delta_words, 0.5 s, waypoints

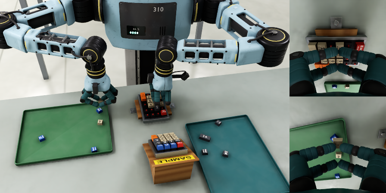R -154 734 711, -1 100 -8, 100 1 -1, 5, tips 19 -11 109, 19 11 109, -19 8 108, -19 -8 108. L 50 741 740, -9 100 -1, 16 0 -99, 0, tips 19 8 107, 19 -7 107, -19 -7 108, -19 7 107. Base. Camera 781, 0 70 72, 100 0 0

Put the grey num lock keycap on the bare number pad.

R right 110 away 50 cw 57 close 5t500503499i500496497m500500500r500500500 L right 110 near 130 cw 4 tipleft 1 open 14t500507502i500492502m500492501r500508501 B500500500
